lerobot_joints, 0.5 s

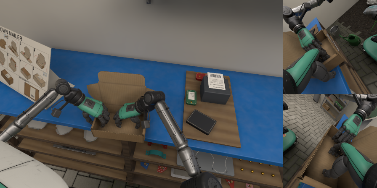R joints 61 30 -47 85 84 -81 -55, 534 -69 817, 1 1 -100, -4 100 1, 61, tips 14 8 124, 21 83 125, 4 84 125, -13 84 121, -28 87 109. L joints 56 29 -41 91 78 -85 -49, 514 66 827, 0 0 -100, 1 100 0, 35, tips 15 -22 124, 21 -72 126, 4 -72 125, -13 -72 122, -28 -74 109. Torso joints 190. Base. Camera 117 -210 1513, 65 13 -74, 19 -98 0
{"right_j1.pos": 61.4, "right_j2.pos": 30.3, "right_j3.pos": -47.3, "right_j4.pos": 84.7, "right_j5.pos": 84.0, "right_j6.pos": -80.9, "right_j7.pos": -54.6, "right_grip.pos": 63, "right_thumb_x.pos": 14.5, "right_thumb_y.pos": 7.8, "right_thumb_z.pos": 123.7, "right_index_x.pos": 20.7, "right_index_y.pos": 83.1, "right_index_z.pos": 125.2, "right_middle_x.pos": 4.0, "right_middle_y.pos": 84.2, "right_middle_z.pos": 124.9, "right_ring_x.pos": -12.9, "right_ring_y.pos": 84.4, "right_ring_z.pos": 121.3, "right_little_x.pos": -27.6, "right_little_y.pos": 87.0, "right_little_z.pos": 109.1, "left_j1.pos": 56.1, "left_j2.pos": 28.9, "left_j3.pos": -40.5, "left_j4.pos": 91.3, "left_j5.pos": 78.0, "left_j6.pos": -85.5, "left_j7.pos": -48.5, "left_grip.pos": 37, "left_thumb_x.pos": 15.3, "left_thumb_y.pos": -21.8, "left_thumb_z.pos": 124.0, "left_index_x.pos": 20.9, "left_index_y.pos": -72.0, "left_index_z.pos": 125.5, "left_middle_x.pos": 3.6, "left_middle_y.pos": -72.0, "left_middle_z.pos": 125.2, "left_ring_x.pos": -12.6, "left_ring_y.pos": -72.2, "left_ring_z.pos": 121.6, "left_little_x.pos": -27.8, "left_little_y.pos": -74.3, "left_little_z.pos": 109.3, "t1.pos": 190.0, "forward.pos": 0.0, "left.pos": 0.0, "turn_left.pos": 0.0}

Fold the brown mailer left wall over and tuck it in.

{"right_j1.pos": 60.6, "right_j2.pos": 30.1, "right_j3.pos": -47.7, "right_j4.pos": 83.7, "right_j5.pos": 83.6, "right_j6.pos": -80.2, "right_j7.pos": -55.6, "right_grip.pos": 61, "right_thumb_x.pos": 14.7, "right_thumb_y.pos": 10.1, "right_thumb_z.pos": 124.0, "right_index_x.pos": 20.7, "right_index_y.pos": 84.0, "right_index_z.pos": 125.6, "right_middle_x.pos": 3.9, "right_middle_y.pos": 83.3, "right_middle_z.pos": 125.2, "right_ring_x.pos": -12.9, "right_ring_y.pos": 84.6, "right_ring_z.pos": 121.3, "right_little_x.pos": -27.3, "right_little_y.pos": 86.2, "right_little_z.pos": 109.2, "left_j1.pos": 51.9, "left_j2.pos": 30.5, "left_j3.pos": -32.4, "left_j4.pos": 92.9, "left_j5.pos": 86.7, "left_j6.pos": -82.4, "left_j7.pos": -51.4, "left_grip.pos": 41, "left_thumb_x.pos": 15.4, "left_thumb_y.pos": -19.5, "left_thumb_z.pos": 124.0, "left_index_x.pos": 20.8, "left_index_y.pos": -74.3, "left_index_z.pos": 125.5, "left_middle_x.pos": 3.6, "left_middle_y.pos": -73.9, "left_middle_z.pos": 125.2, "left_ring_x.pos": -12.5, "left_ring_y.pos": -74.5, "left_ring_z.pos": 121.6, "left_little_x.pos": -27.7, "left_little_y.pos": -76.6, "left_little_z.pos": 109.2, "t1.pos": 189.2, "forward.pos": 0.0, "left.pos": 0.1, "turn_left.pos": 0.0}
